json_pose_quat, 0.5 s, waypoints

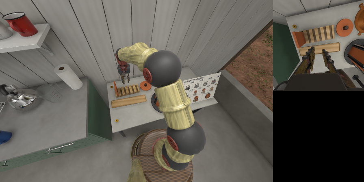R 576 307 265, 0 -1 -100, 15 -99 0, 29. Base. Camera 47 197 923, 54 1 -84, 3 -100 0
{"arm": {"position": [0.576, 0.307, 0.265], "rotation": [0.003, 0.997, 0.073, -0.001], "gripper": 0.029}, "base": [0.000, 0.000, 0.000]}

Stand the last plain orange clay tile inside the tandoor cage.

{"arm": {"position": [0.595, 0.421, 0.238], "rotation": [-0.002, 0.991, 0.136, 0.001]}}
